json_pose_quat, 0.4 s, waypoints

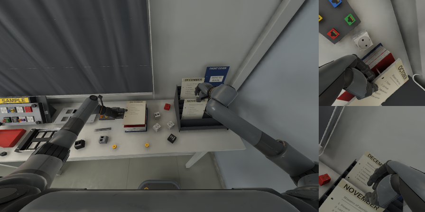R 581 -234 267, 27 1 -96, 96 4 27, 15, tips 16 31 123, 25 63 124, 6 63 124, -14 62 121. L 593 244 99, 9 -100 3, -12 1 99, 0, tips 17 -38 123, 24 -54 124, 6 -52 124, -13 -51 121. Base. Head 0 50. Camera 127 0 722, 64 0 -77, 0 -100 0
{"right": {"position": [0.581, -0.234, 0.267], "rotation": [0.095, 0.686, 0.715, 0.098], "gripper": 0.015, "thumb": [0.016, 0.031, 0.123], "index": [0.025, 0.063, 0.124], "middle": [0.006, 0.063, 0.124], "ring": [-0.014, 0.062, 0.121]}, "left": {"position": [0.593, 0.244, 0.099], "rotation": [0.712, 0.698, -0.013, 0.075], "gripper": 0.000, "thumb": [0.017, -0.038, 0.123], "index": [0.024, -0.054, 0.124], "middle": [0.006, -0.052, 0.124], "ring": [-0.013, -0.051, 0.121]}, "base": [0.000, 0.000, 0.000], "head": [-0.002, 0.880]}

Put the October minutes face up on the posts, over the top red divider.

{"right": {"position": [0.581, -0.234, 0.262], "middle": [0.006, 0.062, 0.124], "ring": [-0.013, 0.062, 0.120]}, "left": {"position": [0.594, 0.244, 0.094], "rotation": [0.679, 0.730, -0.014, 0.071], "thumb": [0.022, -0.069, 0.107], "index": [0.022, -0.035, 0.115], "middle": [0.006, -0.041, 0.118], "ring": [-0.013, -0.049, 0.120]}}
